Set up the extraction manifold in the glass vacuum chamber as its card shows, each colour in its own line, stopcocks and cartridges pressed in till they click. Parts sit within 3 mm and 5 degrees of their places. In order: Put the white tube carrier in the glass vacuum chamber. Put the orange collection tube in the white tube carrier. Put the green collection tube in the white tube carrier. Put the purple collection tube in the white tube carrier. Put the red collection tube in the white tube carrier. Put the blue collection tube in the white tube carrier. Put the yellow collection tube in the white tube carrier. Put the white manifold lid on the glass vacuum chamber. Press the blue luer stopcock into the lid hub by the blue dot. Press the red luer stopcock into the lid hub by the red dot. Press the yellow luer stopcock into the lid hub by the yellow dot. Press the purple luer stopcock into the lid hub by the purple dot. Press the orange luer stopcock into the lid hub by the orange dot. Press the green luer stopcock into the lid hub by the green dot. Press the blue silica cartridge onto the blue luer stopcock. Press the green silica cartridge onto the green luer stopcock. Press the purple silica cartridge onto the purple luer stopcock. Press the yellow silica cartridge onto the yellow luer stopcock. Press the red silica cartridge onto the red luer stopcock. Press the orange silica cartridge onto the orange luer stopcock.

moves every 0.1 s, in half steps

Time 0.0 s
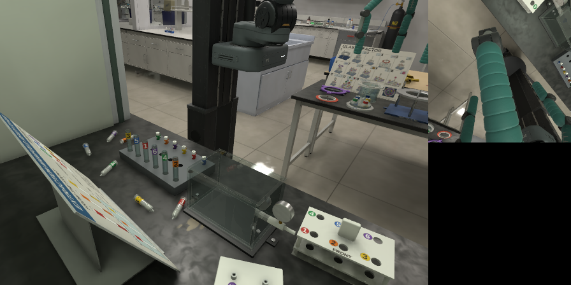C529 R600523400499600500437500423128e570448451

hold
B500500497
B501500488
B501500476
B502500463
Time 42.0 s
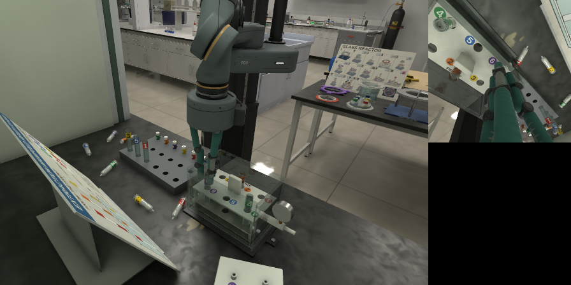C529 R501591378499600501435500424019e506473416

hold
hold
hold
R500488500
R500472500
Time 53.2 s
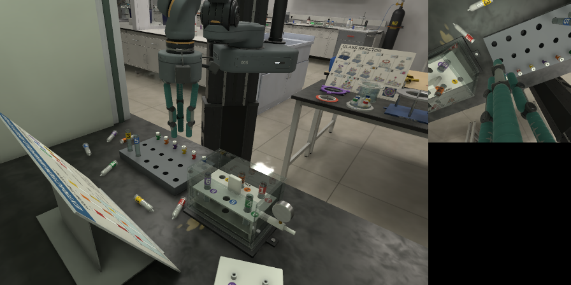C529 R480576407500600499406500534028e492454439

R410502564502510500500
R410502564500510500500
R412500563500508502500
R412500563502508502500
R414506559502508500500
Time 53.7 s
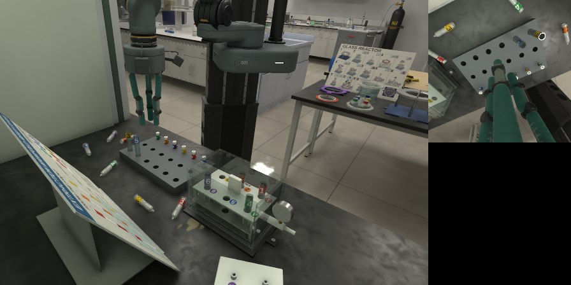C529 R456577425500600500409500542028e476453451

R428526549500506500500
R447546536500504502500
R472550518
R493540505
R502522500
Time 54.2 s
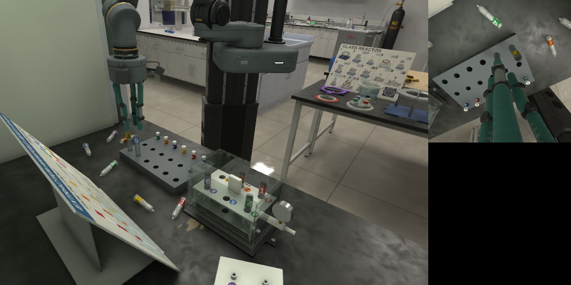C529 R444587433500600500410500545028e464460452

hold
hold
R500514500
R502528500502502500500
R502534498
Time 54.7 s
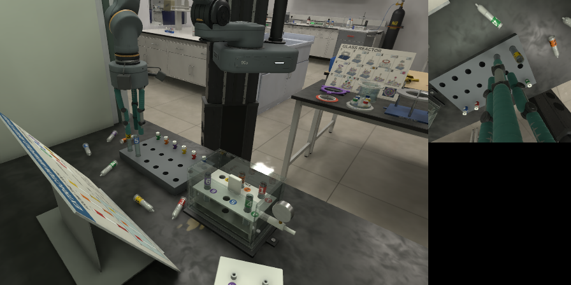C529 R445590433500600500411500545028e462463450

R500532498500500500500
R500520500
hold
hold
R500498500500500500484
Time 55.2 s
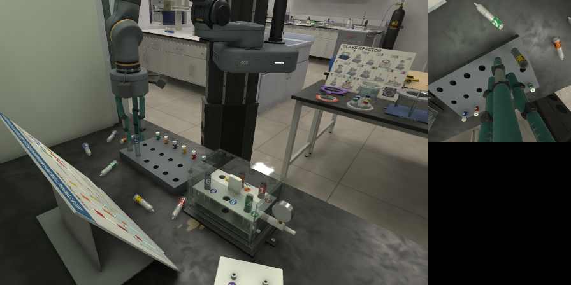C529 R445595433500600501411500545028e461466448

R500500500
hold
hold
hold
hold
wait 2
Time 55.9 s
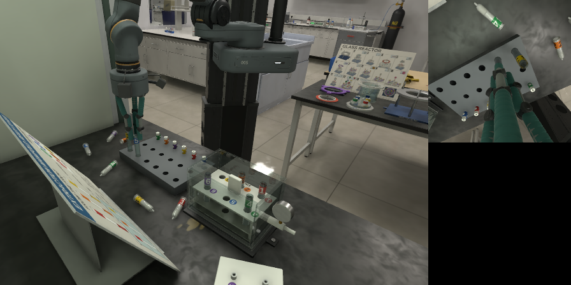C529 R445595433500600501411500545014e460466448

R500484500
R500468500
R500452500
R502438500
R500418500
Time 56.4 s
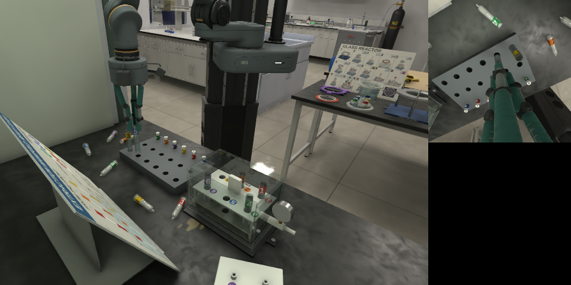C529 R445585433500600500411500545014e465459453

R502402500
R507394495
R516396486
R535414465502504500500
R554436444500508498500e548482497
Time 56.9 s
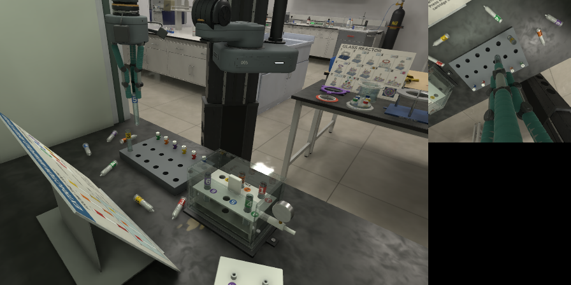C529 R449559429499600500411499546014e479446463

R571464429500508498500e543494478
R578488424502508500500e541502460
R582500422502510500500e541506450
R582502422500510498500
R582502422498510498500
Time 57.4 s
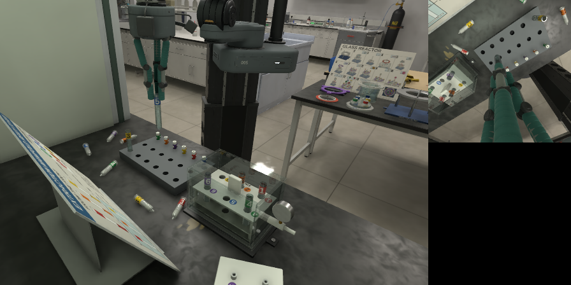C529 R469554409500600501416499554014e491446453

R580502424498510500500
R580500422498508500500
R580502422500508500500
R580502422500510500500
R580502424498510498500
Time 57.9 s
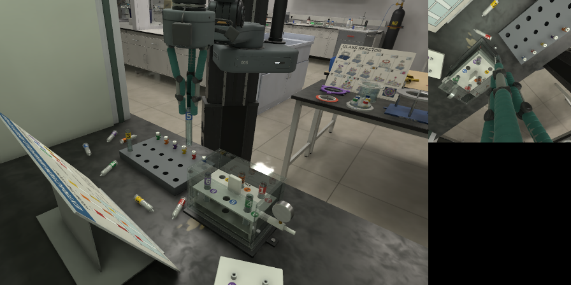C529 R491554388499600501421499561014e503451437

R580500424498510498500
R578504424498508500500
R571522431498508500500
R560542443498506500500
R533562465498504500500
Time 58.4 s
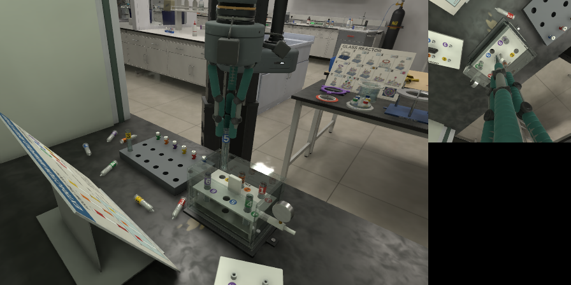C529 R511559370499600501426499567014e515460422

R508576487
R496566501
R496546503
R498522502
hold
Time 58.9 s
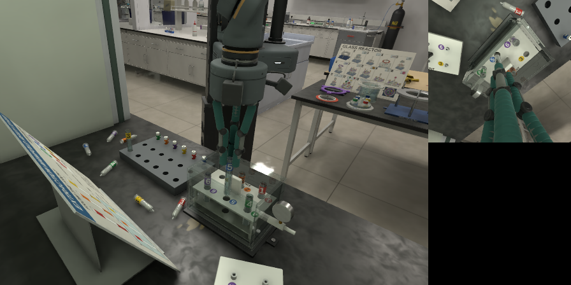C529 R512574368499600501427499568014e516466417

R498500500
hold
hold
hold
R500508502500500498500
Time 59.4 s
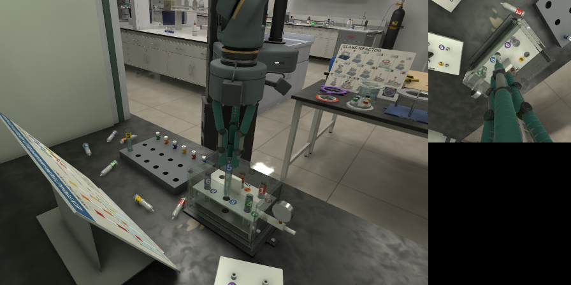C529 R512574368500600500426500568014e516466417

R500520502499500496500
R500532500
R500542498
R502554498
R502558500
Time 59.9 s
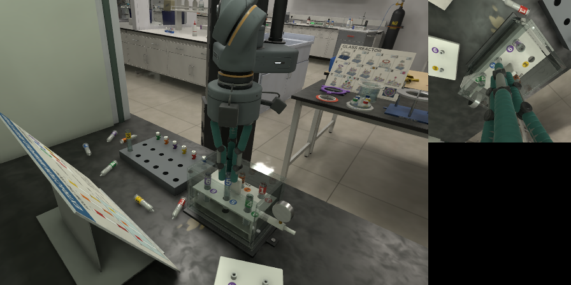C529 R512583368501600500427501568014e515471414

R500546500
R500530500
R500514500500500498500
hold
hold
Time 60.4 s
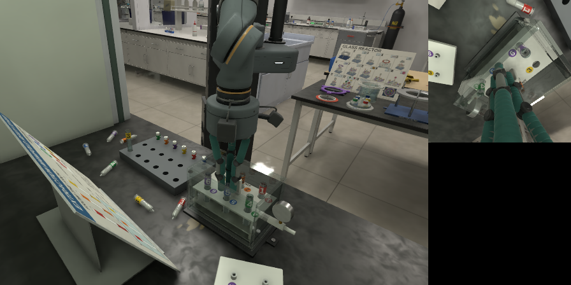C529 R512591368502600500426501568014e514476411

hold
R500500500500500500504
hold
hold
hold
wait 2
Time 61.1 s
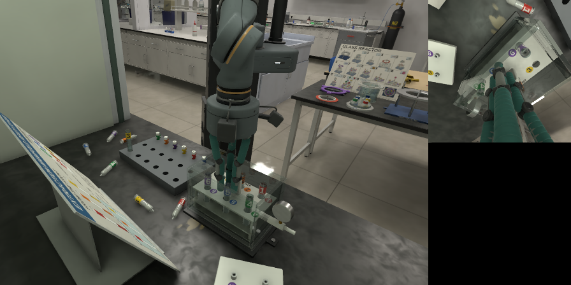C529 R512591368502600500427501568018e514476411

R498486498
R498468498
R500452500
R497446505500498500509
R472458530500496502500
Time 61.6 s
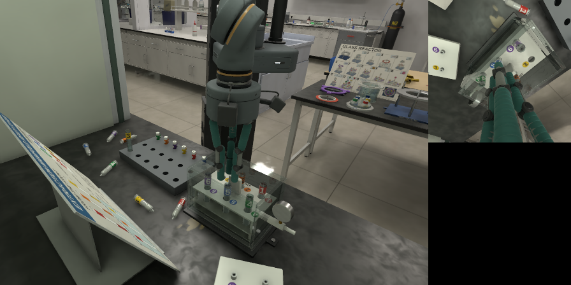C529 R512581369502600500426501567019e514470414

R441478555500494502500
R423494572500492500500
R420500576502492500500
R420504576502492500500
R420504576500492500500
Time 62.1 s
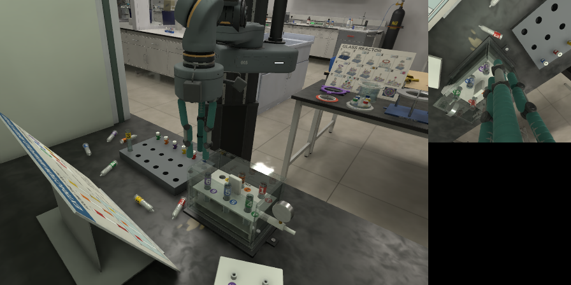C529 R493579386501600500422501562028e501461425

R420504578500492500500
R420504578502492502500
R420504576502490502500
R420504576502490502500
R418504578502492500500e435496552
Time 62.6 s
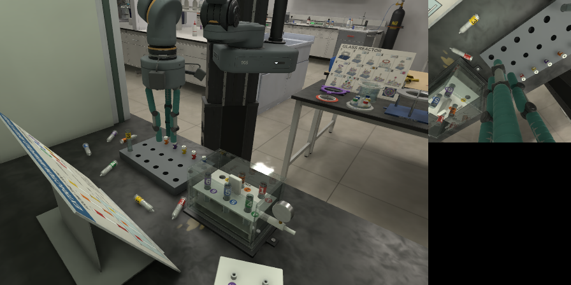C529 R471580407501600500416501555028e486457437

R418504578500492500500
R418504578500492500500
R420504576500492502500
R422504574500492502500
R422506574500492502500
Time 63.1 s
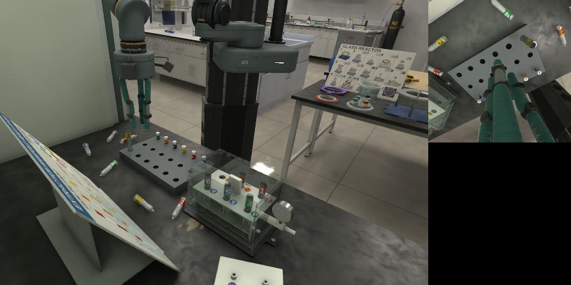C529 R449581428500600499412501548028e469457452

R425512571502492500500
R436522562502494500500
R463532536500496502500
R487534510
R502522500
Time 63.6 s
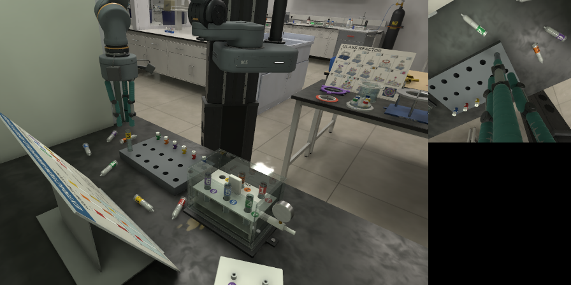C529 R436587441501600499410501544028e457461459

R502508498
hold
hold
R500512500
R500528500502500500500
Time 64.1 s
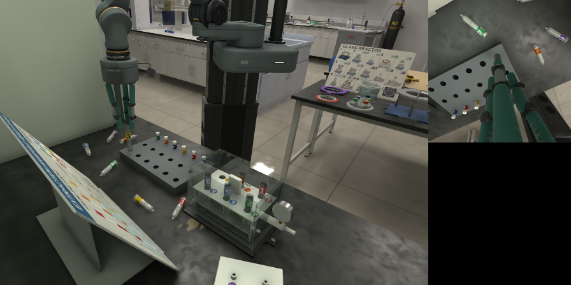C529 R436589440500600500410500544028e457463458

R500534500
R500530500
R500518500
hold
hold
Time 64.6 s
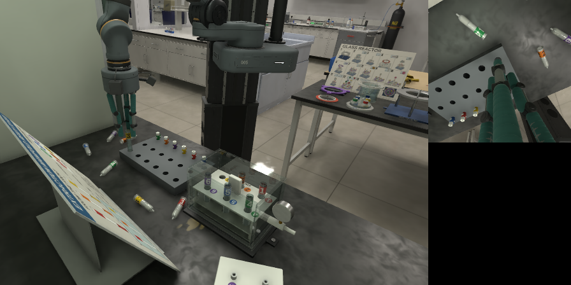C529 R436596440500600501410500544028e454467455

R500500500500500500484
hold
hold
hold
hold
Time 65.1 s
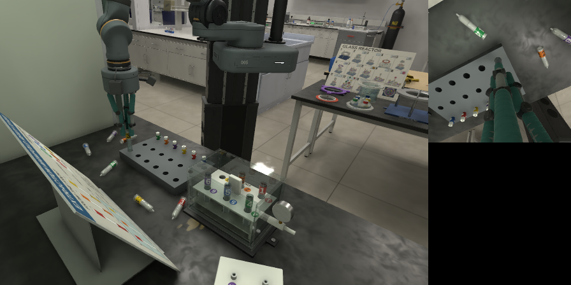C529 R436596440500600501410500544015e454467455

hold
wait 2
R500484500
R500468500
R500454502
R500442502
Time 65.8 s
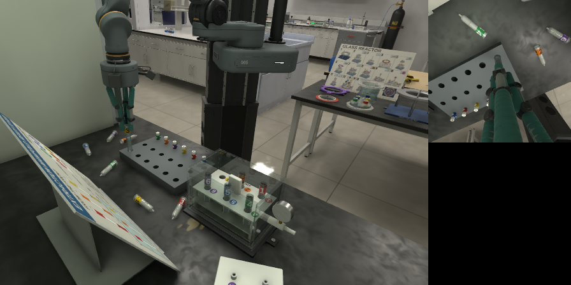C529 R436590440500600500410500544014e457463457

R500420500
R502404500500500500500
R507396495
R517398490
R538412472502496498500
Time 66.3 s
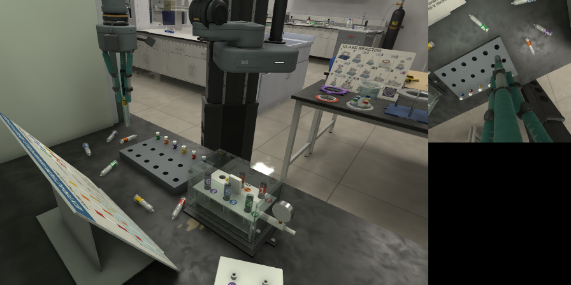C529 R438564440499600500410499544014e470449468

R560434457502492498500
R579462444502490500500
R588486437502490500500
R592498434500488500500
R590502436500488498500e540500468
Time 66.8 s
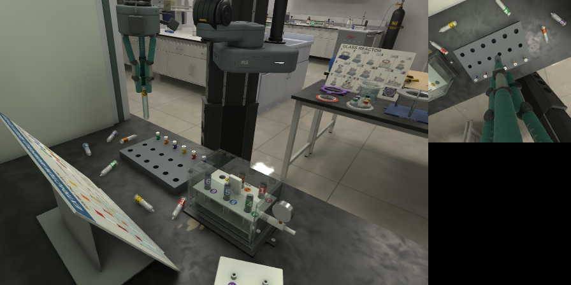C529 R458555425499600500407499536014e485444463

R590502438500490498500
R590500438500490498500
R592500436498490498500
R592502436498488498500
R588502437500488500500
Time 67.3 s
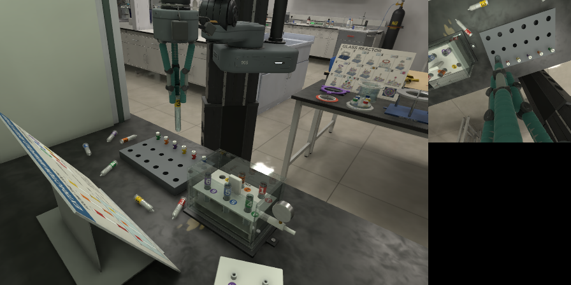C529 R483555408499600500404499526014e497445453

R588500437500490500500
R590502438500490498500
R588506439498490498500
R579522446498490500500
R564544456498492500500
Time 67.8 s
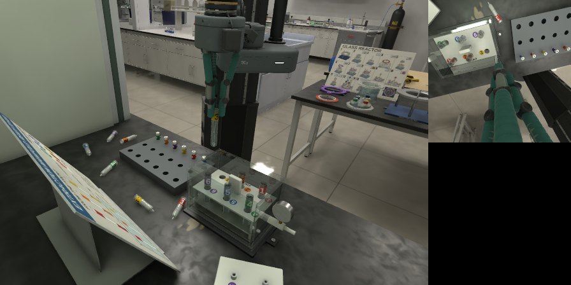C529 R504556394499600501402499518014e510449440

R537564474
R511574490498498498500
R498564500
R496544503
R496522501
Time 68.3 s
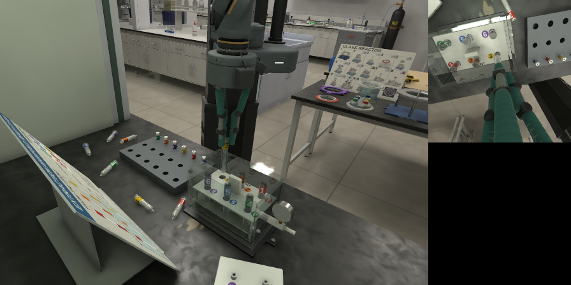C529 R511573389500600500401500515014e513456429

R498506500
hold
hold
R498508502
R498520502
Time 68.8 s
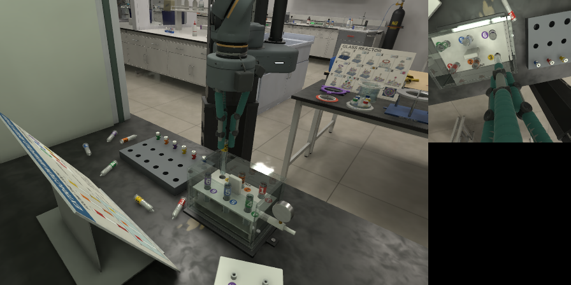C529 R511575389500600500401500515014e512457428

R500532502
R500542500
R500552500
R500558500
R500546500
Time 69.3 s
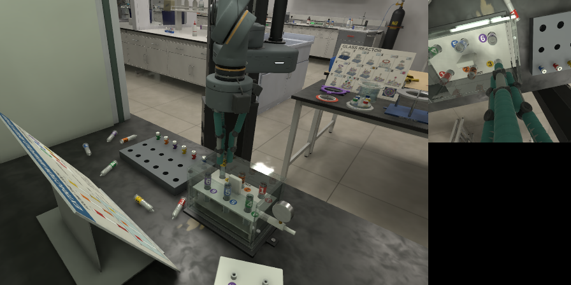C529 R511587389500600500401500515014e512464421

R500528498
R500512500
hold
hold
R500500500
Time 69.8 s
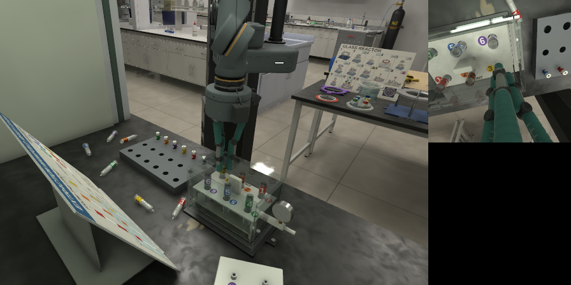C529 R511591389500600500401500515014e512466420

R500500500500500500510
R500500500500500500505
hold
hold
hold
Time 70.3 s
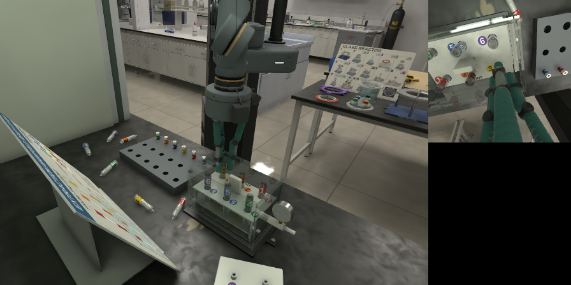C529 R511591389500600500401500515020e512466420

hold
hold
hold
R500486500
R500470500
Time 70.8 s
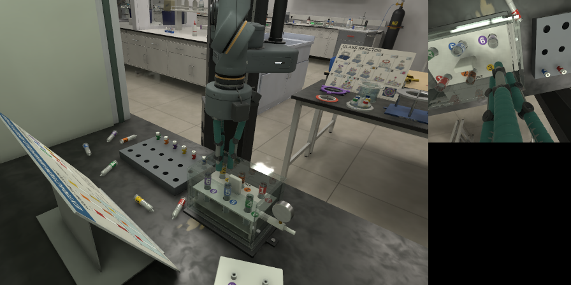C529 R511589389500600500401500515020e512465420

R500456500500502498500
R502450498498508498507
R504458483495520497500
R507470467493528493500
R509486450491532493500
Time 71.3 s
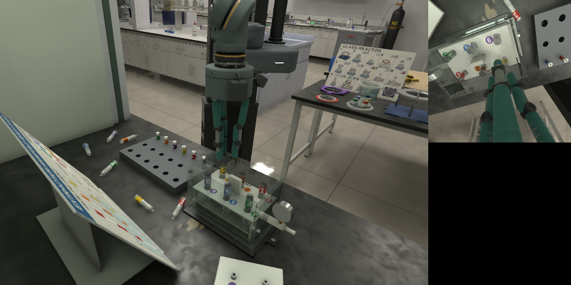C529 R512579384503600495405505530027e512459426

R512494442489534494500
R513498437489536494500
R511498438489534494500
R510498440489534492500
R510498440489534492500
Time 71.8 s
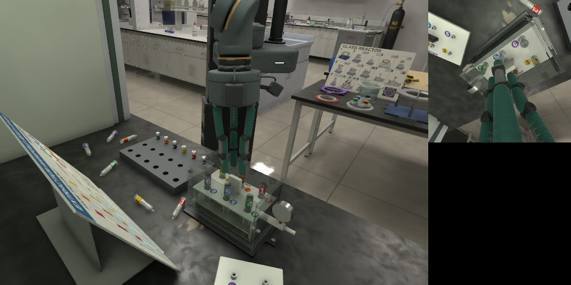C529 R515578368506599484420514559027e513462421

R510496440487534494500
R513498439487534494500
R511498440487534494500
R510498440489534494500
R510496440489534494500
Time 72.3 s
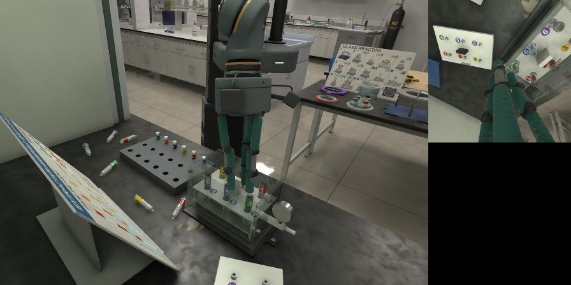C529 R518577352505596472444526579027e516466417

R511496440489534494500
R511498440487534494500
R510498440487534494500
R510500442489534494500
R508506442489534494500
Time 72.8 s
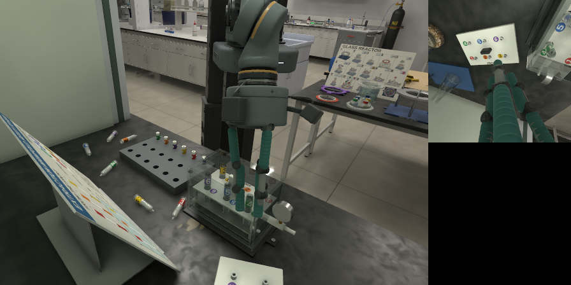C529 R521577336501593462474537589027e522472411

R506514445487536494500
R504526447487536494500
R501542453489534494500
R496558458489534495500
R493574463487534496500
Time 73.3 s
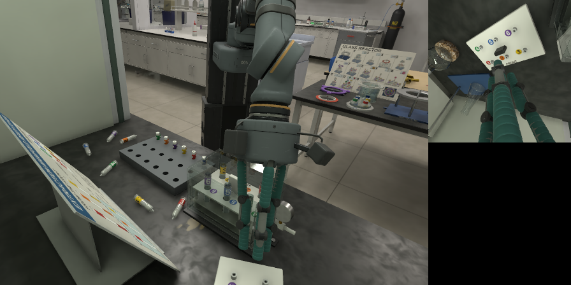C529 R521586324494589455503545589027e529485404

R493580467489532495500
R492564475492520497500e510568484
R493542481494510501500
R493520491
R500506498
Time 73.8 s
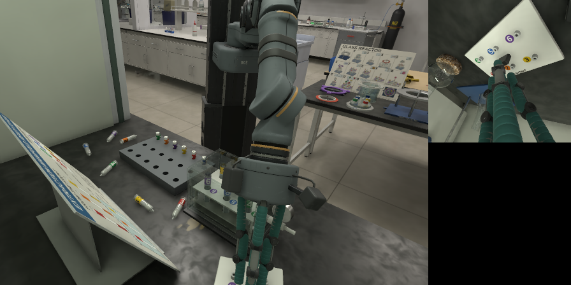C529 R520601318488587451519550585027e532500400

hold
hold
R497510492
R498522486502498498500
R498530484
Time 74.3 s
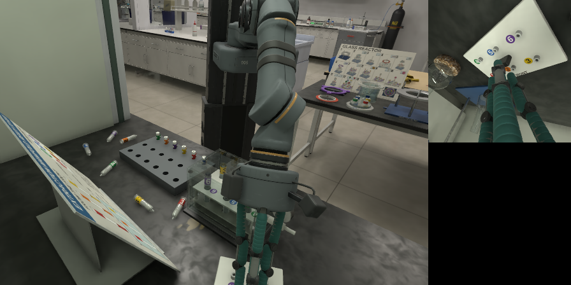C529 R520603316489587452518550585027e531504400

R497532482
R500528484
R498522488
R497512492
hold
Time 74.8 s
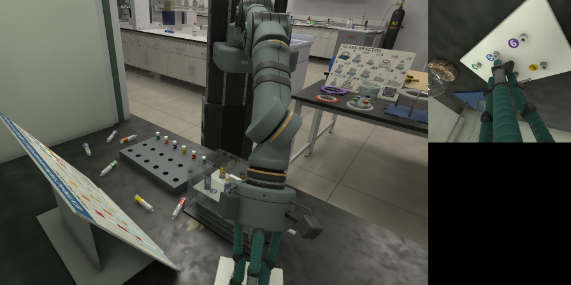C529 R519609313489587452518549585027e530516400

hold
R502500500500500500473
hold
hold
hold
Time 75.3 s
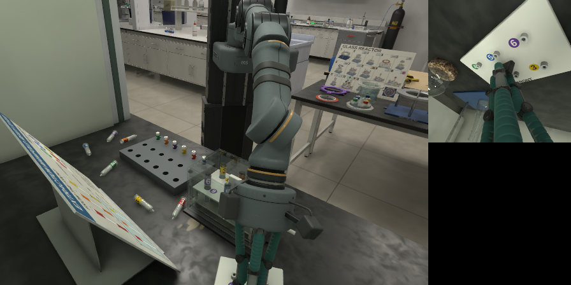C529 R519609313489587452518549585016e530516400

hold
hold
hold
hold
hold
hold
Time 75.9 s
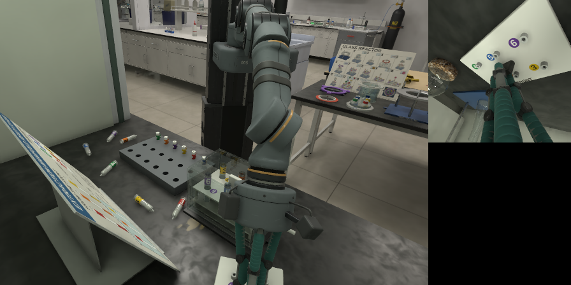C529 R519609313489587452518549585015e530516400

R500486500
R500468500500498500500
R502436498498490500500
R500410502500484500500
R500392502500480500500
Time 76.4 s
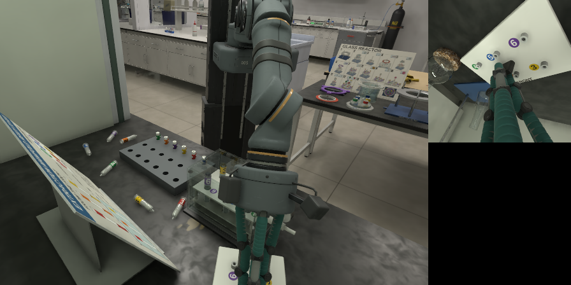C529 R519601312491587451514550586015e528504400

R500390502500478498500
R501392508500474498500
R501394520500472500500
R500408540500468500500
R500428559500464500500
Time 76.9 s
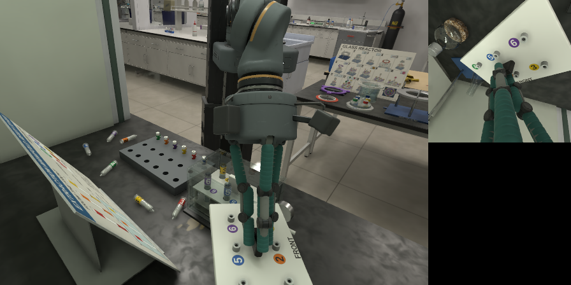C529 R519571317504587451491549587015e520481407

R499450575500462498500e445432554
R498468585502462498500e442446559
R496486596502462500500
R498494601502462500500
R499498603502462498500
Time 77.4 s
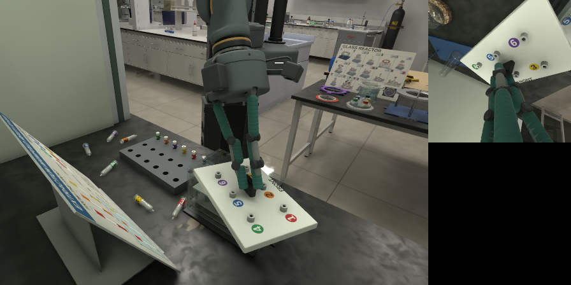C529 R519564337519587454465550580015e507466422

R498500601502462498500
R497500602502462500500
R499500603502462500500
R500508595502464500500
R500516581502468498500
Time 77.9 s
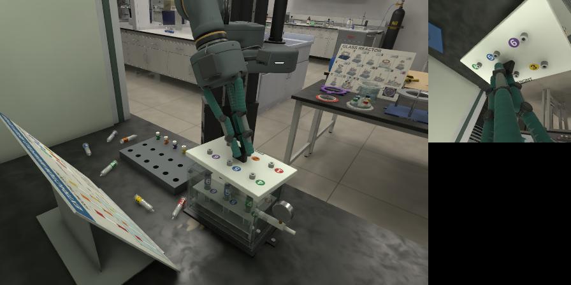C529 R518565364533587463440549563015e496461437

R499526549502478498500
R499532518
R502520502500496500500
hold
R498496502
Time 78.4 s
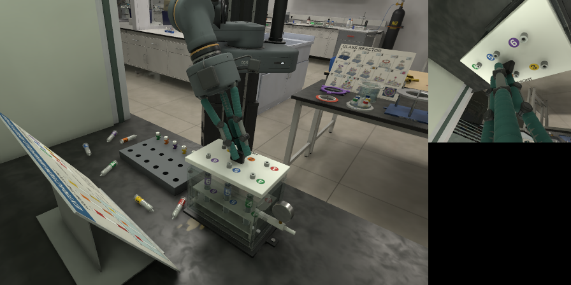C529 R518571373538587469432549555015e494464437

hold
hold
hold
R502504502502502500500
R503510504
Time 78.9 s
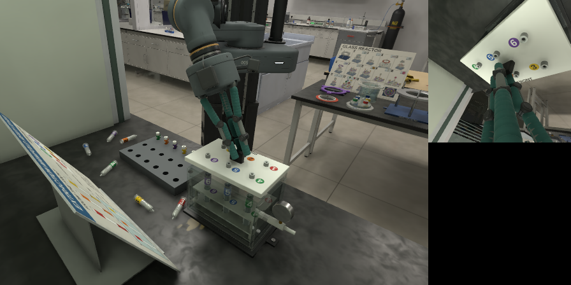C529 R518572373538587469433549555015e494464437

R502516502502502500500
R500516502
R500514502
R500510502
R500504502
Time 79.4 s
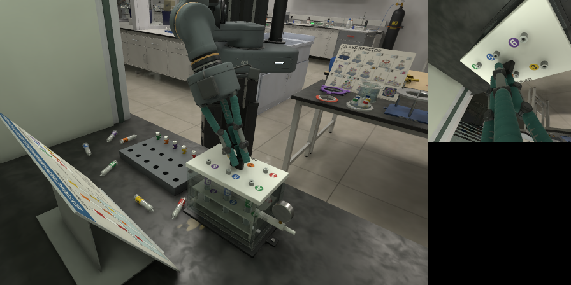C529 R518576373538587469433549556015e494467435

R500500500
hold
R500498500500500500500
hold
R500500500500500500511
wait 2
